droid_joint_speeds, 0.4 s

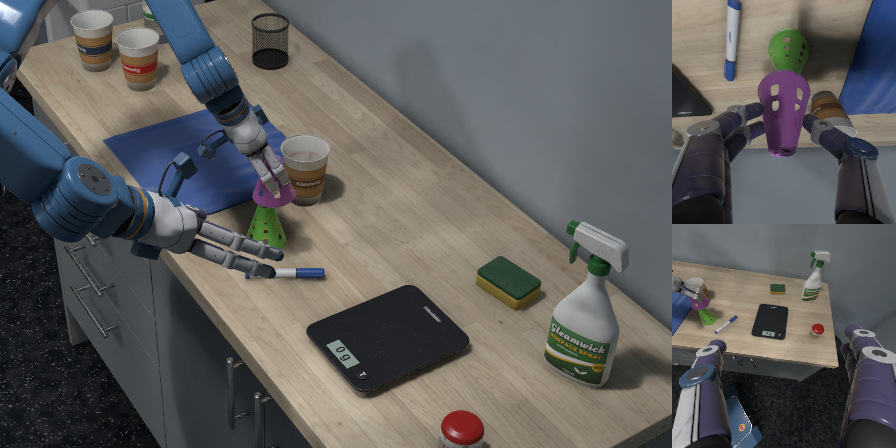R joints 172 -9 120 88 -42 -30, 570 -54 393, 55 60 -58, 79 -60 12, 126, tips 0 -75 146, 12 74 147, -12 74 147. L joints 158 55 125 -108 -48 4, 497 418 152, 35 25 -90, -58 82 0, 39, tips 0 28 146, 12 -30 146, -12 -26 146. Torso joints 845. Camera 892 -1080 1257, -14 77 -62, 98 21 3

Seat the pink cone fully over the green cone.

[0.01, 0.00, 0.01, 0.00, 0.00, 0.00, 0.00, 0.000, 0.000, 0.000, 0.000, 0.000, 0.000, 0.000, 0.000, 0.000, 0.04, 0.12, 0.09, -0.10, -0.11, 0.04, 0.80, 0.000, 0.000, 0.000, 0.000, 0.000, 0.000, 0.000, 0.000, 0.000, 0.000]
